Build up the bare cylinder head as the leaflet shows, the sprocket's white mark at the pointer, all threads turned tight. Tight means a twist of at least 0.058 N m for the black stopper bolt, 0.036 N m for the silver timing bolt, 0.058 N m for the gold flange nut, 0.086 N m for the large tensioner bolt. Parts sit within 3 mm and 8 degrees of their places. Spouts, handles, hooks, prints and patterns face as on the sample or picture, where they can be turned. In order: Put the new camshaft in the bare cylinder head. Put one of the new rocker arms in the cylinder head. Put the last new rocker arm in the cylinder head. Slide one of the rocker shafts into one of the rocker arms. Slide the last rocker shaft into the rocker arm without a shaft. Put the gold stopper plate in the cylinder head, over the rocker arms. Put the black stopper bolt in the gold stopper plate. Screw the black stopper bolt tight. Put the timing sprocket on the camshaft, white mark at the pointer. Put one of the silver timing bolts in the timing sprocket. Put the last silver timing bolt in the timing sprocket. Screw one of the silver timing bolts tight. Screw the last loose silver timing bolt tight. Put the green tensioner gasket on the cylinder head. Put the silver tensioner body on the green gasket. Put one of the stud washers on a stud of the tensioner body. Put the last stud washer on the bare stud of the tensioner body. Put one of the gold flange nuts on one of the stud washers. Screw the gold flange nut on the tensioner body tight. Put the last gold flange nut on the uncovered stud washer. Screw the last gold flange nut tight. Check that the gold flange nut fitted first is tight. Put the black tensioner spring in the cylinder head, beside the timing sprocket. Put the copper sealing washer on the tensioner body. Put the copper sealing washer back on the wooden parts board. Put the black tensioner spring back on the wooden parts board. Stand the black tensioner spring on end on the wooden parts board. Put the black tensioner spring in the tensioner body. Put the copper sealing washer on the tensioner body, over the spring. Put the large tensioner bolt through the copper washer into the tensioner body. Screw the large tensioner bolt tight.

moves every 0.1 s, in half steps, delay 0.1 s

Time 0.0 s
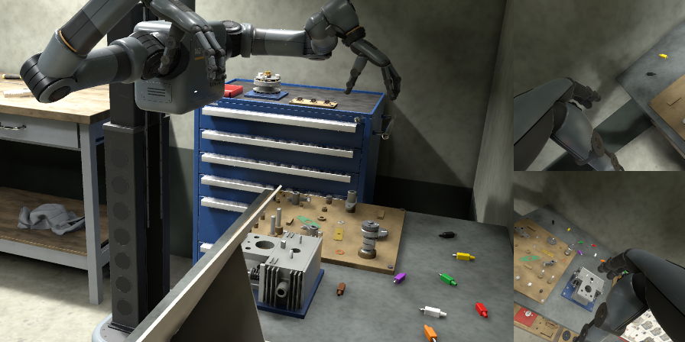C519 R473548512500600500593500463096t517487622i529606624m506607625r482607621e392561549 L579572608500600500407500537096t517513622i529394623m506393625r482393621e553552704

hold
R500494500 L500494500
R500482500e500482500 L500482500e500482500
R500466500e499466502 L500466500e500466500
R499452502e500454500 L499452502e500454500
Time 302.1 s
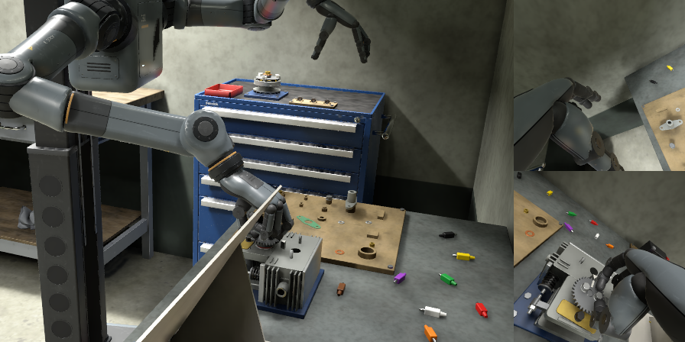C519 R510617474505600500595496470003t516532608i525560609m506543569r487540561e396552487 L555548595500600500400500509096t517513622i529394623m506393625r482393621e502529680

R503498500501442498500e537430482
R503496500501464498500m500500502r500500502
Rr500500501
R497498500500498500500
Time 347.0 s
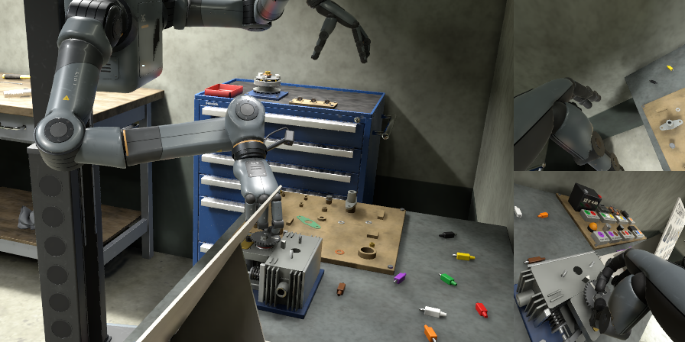C519 R511616480504600496528495404002t517533607i525559609m506545564r486542557e412582502 L555548596500600500400500509096t517513622i529394623m506393625r482393621e502529680

R500498500500392500500i500501500m500499503r500499502
R502498501500390500500e447410458
R503500502501392498500m500499505r500499504
R504498501501404498500t501500500m500500506r500499505
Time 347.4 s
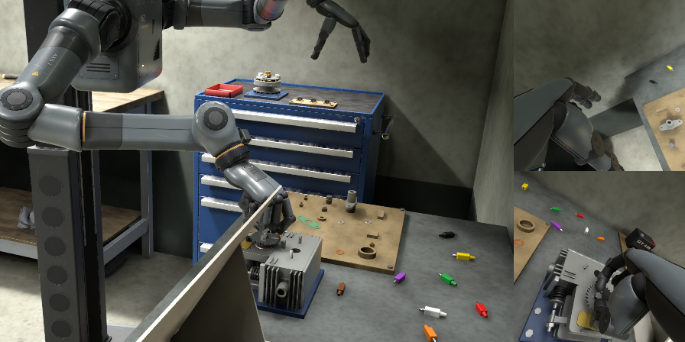C519 R511616480504600499587496451003t517532607i525560609m506544566r487542558e398566493 L555548595500600500400500509096t517513622i529394623m506393625r482393621e503529680

R503498500501416498500m500500506r500499506
R501496498501430498500m500500505r500499505e528432474
R501496498501460498500r500500503
R502496501501486498500
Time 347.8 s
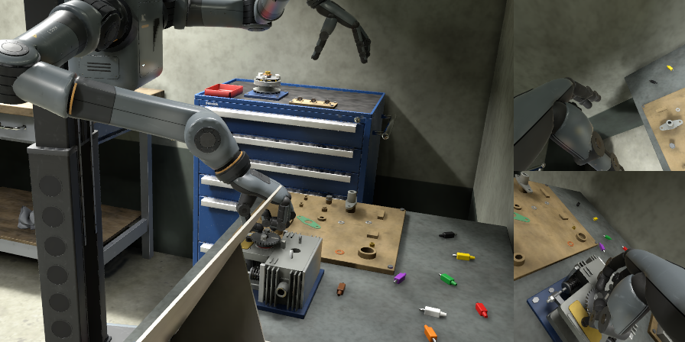C519 R512616481504600503599496511003t517532607i525560609m506544573r487540565e400547485 L555548595500600500400500509096t517513622i529394623m506393625r482393621e502529680

R500498500r500500501
hold
R500500500500494500500t500503500i500496500
R501504498499466502500t500505500i500495500
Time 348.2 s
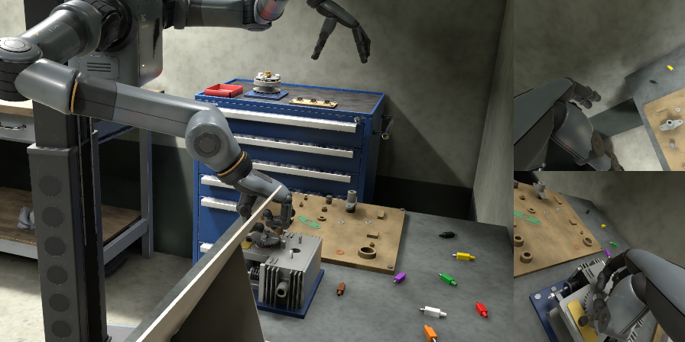C519 R512615481505600503598495518003t517532607i525560609m506544574r487540567e401547485 L555548596500600500400500509096t517513622i529394623m506393625r482393621e502529680

R501504498499440502500i500495500
R504502501500438500500t500499500i500499499
R502504501501464498500t500501499i500497498r500500499
R500504500t501503498i500497498m500500498r500500498
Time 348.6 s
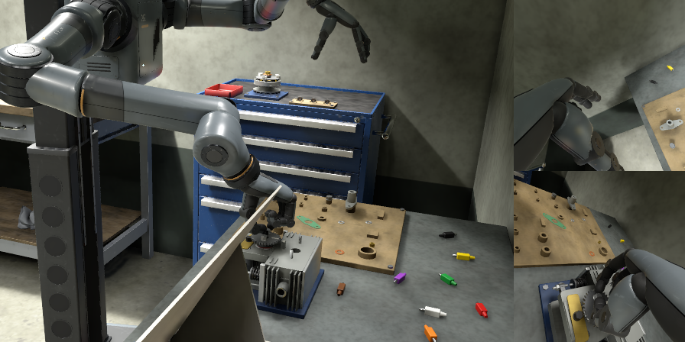C519 R513616481503600504587495549000t517535608i525557609m506544574r487540567e407550485 L555548596500600500400500509096t517513622i529394623m506393625r482393621e502529680

Rm500500497r500500497
R498504499499514502500i500497499m500500497r500500497
R500504497499544502500t500503499m500500497
R498504496499566502500r500501498
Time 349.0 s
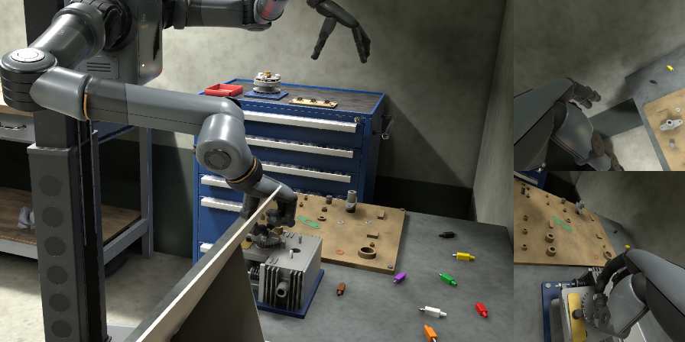C519 R513616481504600504586495551000t518535607i525556609m506544572r487540564e408550485 L555548596500600500400500509096t517513622i529394623m506393625r482393621e502529680

R496504499502572501500e457494506
R496504502503572500500e458538517
R499504502501574498500t501504499i500496498m500500498r500500499
R499502502498584499500
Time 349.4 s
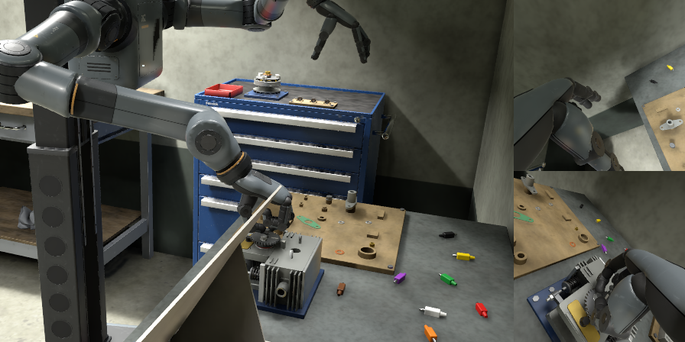C519 R512616480504600503600496503000t517535607i525556609m506544570r487541562e400549486 L555548596500600500400500509096t517513622i529394623m506393625r482393621e502529680

R497502500498596499500t501505498i499495497m500500497r500501498
R497502500498604499500
R499502502498608499500t501507498i499493497m500500498r500501497
R500502500498608499500
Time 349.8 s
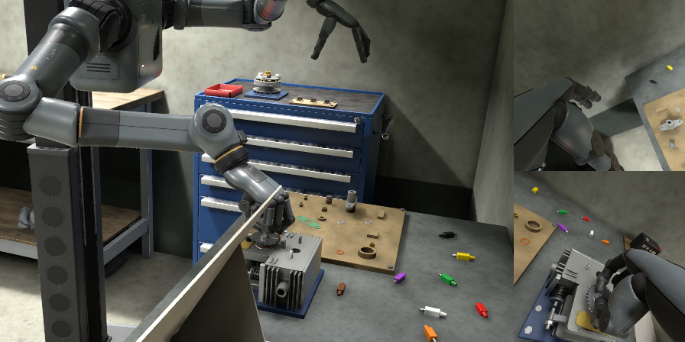C519 R512616480505600499580496440000t517535607i525556609m506544567r487542560e399568494 L555548596500600500400500509096t517513622i529394623m506393625r482393621e502529680

R498502499500606500500m500501498
R499502502500580500500t501503498i500497498m500500499
R500500500499538502500t500500499i500501500m500500501r500500501
Rt500499500i500502500
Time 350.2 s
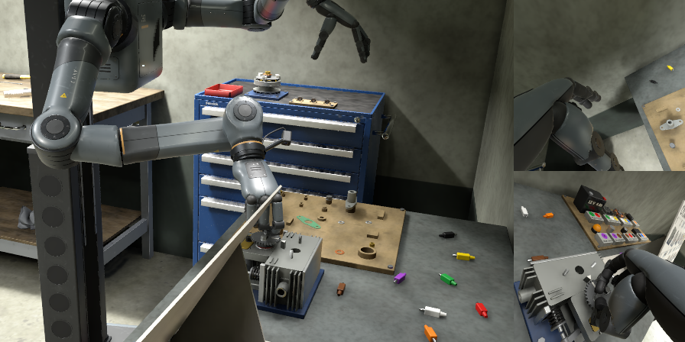C519 R511616481503600496522496403000t516535607i525555609m506545565r487542558e414582502 L555548596500600500400500509096t517513622i529394623m506393625r482393621e502529680

R498498499498500499500t500498500i500503500
R500498500498472499500t501498500i500503500e473480483
R503500500500430500500
R501500498500402500500
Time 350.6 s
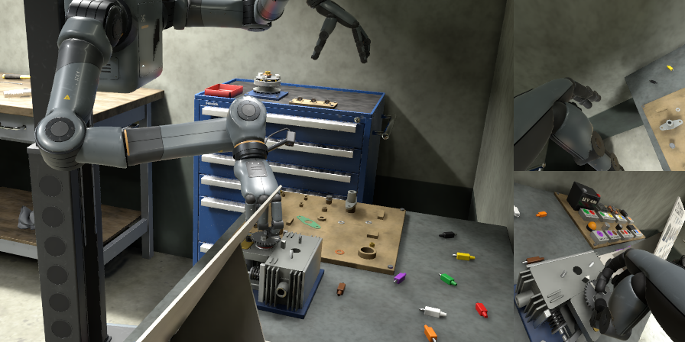C519 R511616480503600495525495403002t516533607i525558609m506544566r487542559e413581501 L555548596500600500400500509096t517513622i529394623m506393625r482393621e502529680

R500498500501394498500i500501500r500500501e422426462
R500498500501394498500
R503498500501392498500t500501500i500501500m500499503r500499502
R504498501501400498500m500499505r500499504
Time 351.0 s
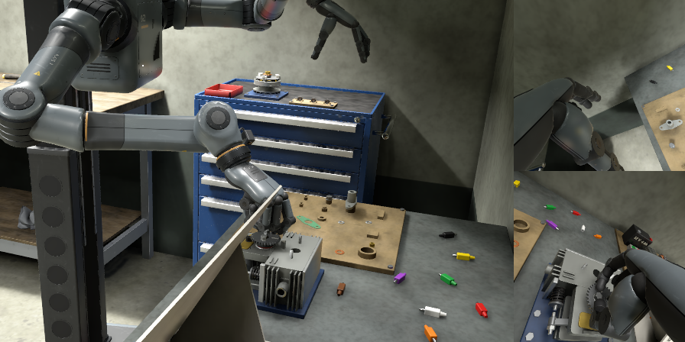C519 R512616480504600499584496446003t517532607i525560609m506544566r487542559e398567493 L555548595500600500400500509096t517513622i529394623m506393625r482393621e503529680

R504496501501414498500m500500506r500499505
R503496500501426498500t500501501i500499500m500500506r500499505e531418470
R501498498501428498500t500504501i499495500
R503498500501428498500
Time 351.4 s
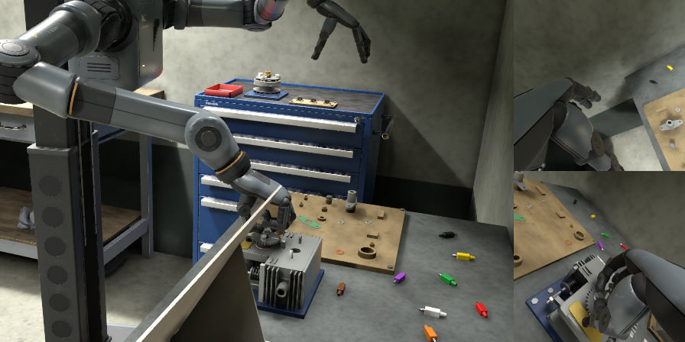C519 R512616480504600502600496509002t517533607i525560609m506544573r487541565e401546485 L555548595500600500400500509096t517513622i529394623m506393625r482393621e502529680

R503498502500430500500t500501500i500500499r500500501
R503500502501452498500t501502498i500498498m500500499
Rt501505497i500495497m500500497r500500497
R499500502t501507497i499493497
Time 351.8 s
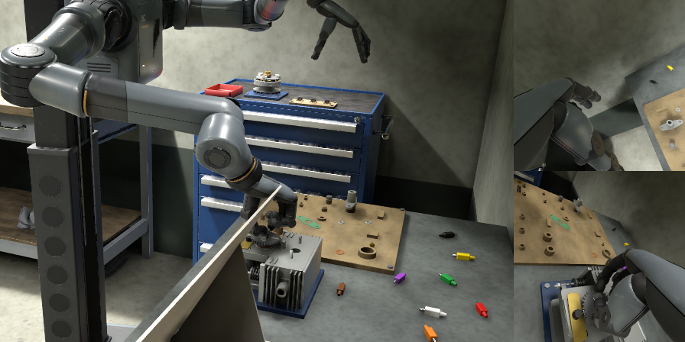C519 R513616481503600504585495552000t517535608i525557608m506543575r487540567e408549484 L555548595500600500400500509096t517513622i529394623m506393625r482393621e502529680

Rt501504498i500496498m500500497
R499500502499502502500t501502499i500498499m500500497r500500497
R500500500499506502500m500500497
R498502499500530500500m500500497r500500497
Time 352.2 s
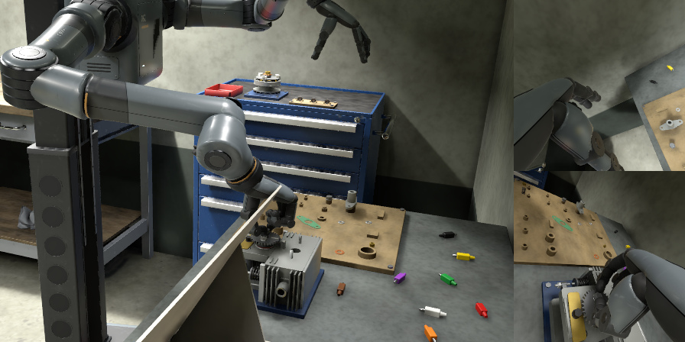C519 R513616481503600505585495553000t517535607i525557608m506544571r487540563e409550484 L555548595500600500400500509096t517513622i529394623m506393625r482393621e502529680

R497502498500556500500t501503499i500497499m500500497r500501497
R496500499500568500500e460472501
R496502502500570500500t500504498i499496498m500501498r500501498e461510510
R498502503501570498500t500505498i499495497m500501498r500501498e462550520
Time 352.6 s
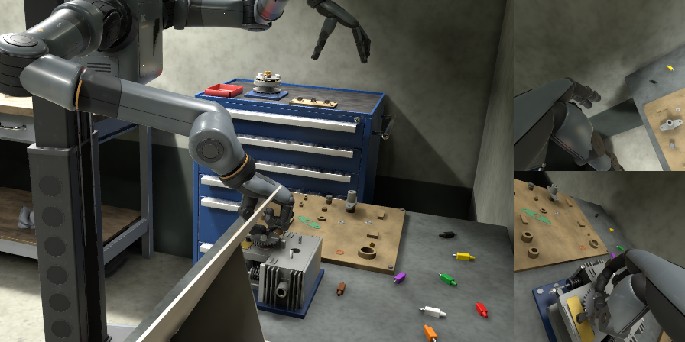C519 R512616480503600503598496522000t517535607i525557609m506544567r487541559e403544484 L555548596500600500400500509096t517513622i529394623m506393625r482393621e502529680

R499502502501572498500t501506498i500494497m500501498
R499500502498586499500i500493497m500501498r500501499
R499500502498600499500t502507497i500492496
R499500502498606499500
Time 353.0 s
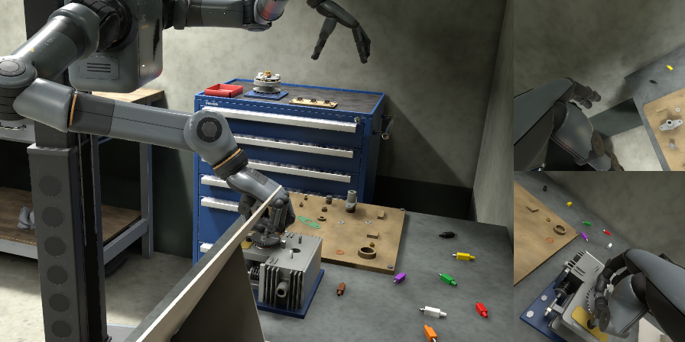C519 R512616480505600501594496467000t517535607i525557609m506545565r486542557e397558490 L555548595500600500400500509096t517513622i529394623m506393625r482393621e503529680

R498500499500608500500
R498500499500608500500r500500499
R500500500497600500500t501505498i500494497e588556535
R500498500497564500500t500502499i500498499r500500501
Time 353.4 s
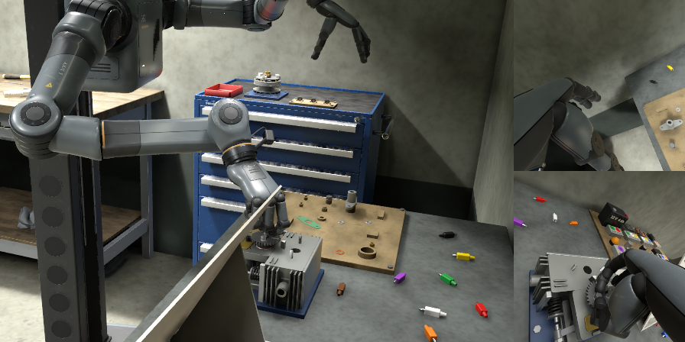C519 R511616480504600498544496410000t517535607i525556609m506545564r486543557e407578499 L555548596500600500400500509096t517513622i529394623m506393625r482393621e502529680

Rt500500499i500501500r500500501
R498498499t500499500i500502500
R500496500500492500500t500498500i500503500
R501498498500454500500i500503500
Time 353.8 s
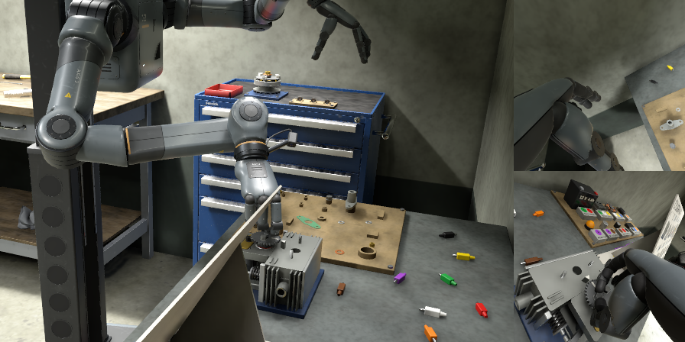C519 R511616480503600495517495402001t517534607i525557609m506545564r486543557e415581502 L555548596500600500400500509096t517513622i529394623m506393625r482393621e502529680

R501500498500416500500
R500500500500398500500e417432461
R500498500500392500500t501499500
R502498501500394500500
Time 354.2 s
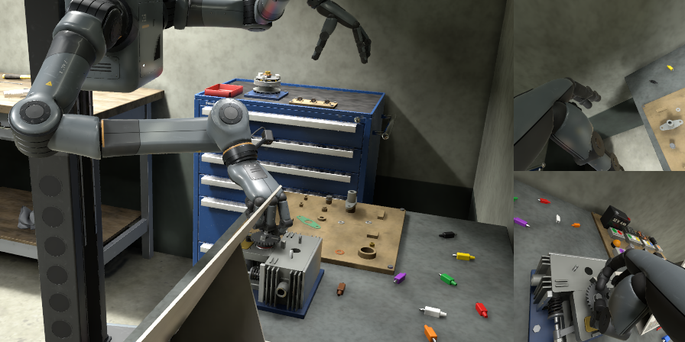C519 R512616480504600497563495423003t517532607i525560609m506545564r486543557e403573496 L555548596500600500400500509096t517513622i529394623m506393625r482393621e502529680

R503498502501398498500t501500500i500501500m500499505r500498504
R503500502501408498500m500500506r500498506
R503498500501422498500m500500506r500498506
R502498497501432498500m500500505r500499505
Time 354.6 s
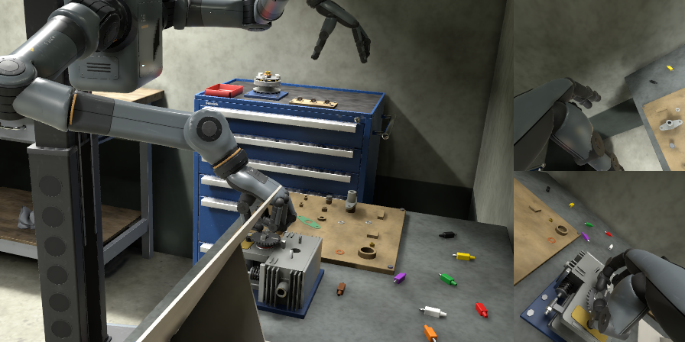C519 R512616481504600501599496485004t518532607i525561609m506545568r487541561e398553487 L555548595500600500400500509096t517513622i529394623m506393625r482393621e503529680

R501496498501456498500m500499504
R503496500501482498500m500499503r500500502
Rm500499502
Rr500500501
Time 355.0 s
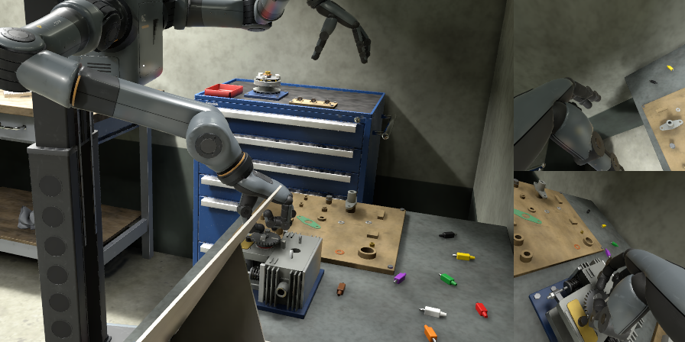C519 R513616480505600503598495519003t518532607i525561609m506544573r487540566e403542484 L555548595500600500400500509096t517513622i529394623m506393625r482393621e502529680

R499500502500498500500t500502500i500498500m500500501
R500502500499474502500t500505500i500495500
R501502498499446502500
R502502501500450500500i500495500
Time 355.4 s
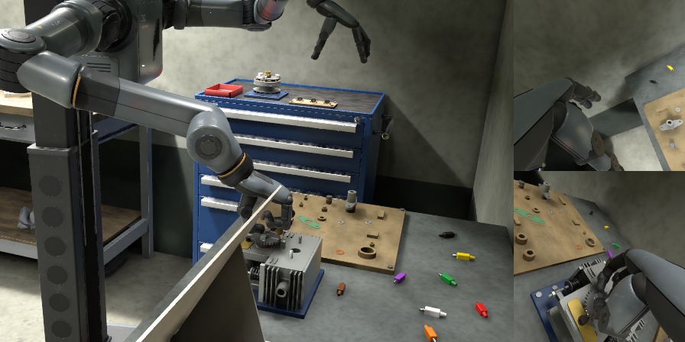C519 R512616481504600503596495526000t518534607i525559609m506544575r487540567e404543484 L555548596500600500400500509096t517513622i529394623m506393625r482393621e502529680

R500502503501474498500t500500499i500498498
R500502500500494500500t500502498i500497497m500500498r500500498
Rm500500497r500500497
R498502499499520502500t501504498i500496498m500500497r500500497
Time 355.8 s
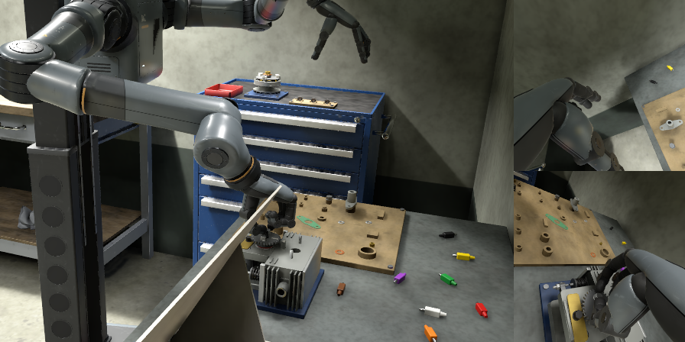C519 R513616481504600504588495547000t517535607i525557609m506544575r487540566e407547484 L555548595500600500400500509096t517513622i529394623m506393625r482393621e502529680

R498502496500548500500t501503499i500497499m500500497r500500497
R496502499502564501500t501504499i500496499m500500497r500500497e467476501
R496502502502566501500t501505499i500495498m500500497r500500497e464514509
R499504502501570498500i500494497m500500497r500500497
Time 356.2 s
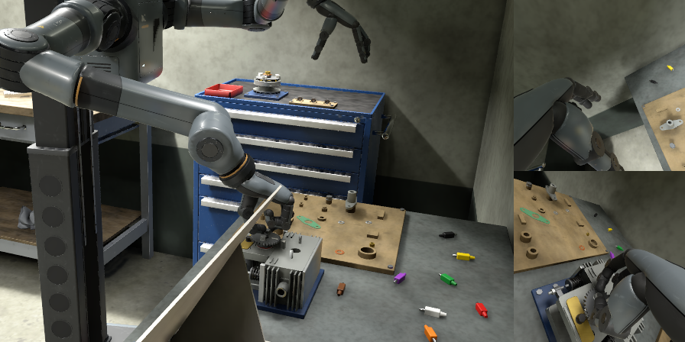C519 R512616480504600503598496521000t518535607i525557609m506544570r487540562e403543484 L555548596500600500400500509096t517513622i529394623m506393625r482393621e502529680

R500504500500572497500t501505498m500500497r500500497
R497504500500580500500t501506498i499493497m500500497r500501498
R497504500500592500500m500500497r500501498
R498504499500602500500r500501499
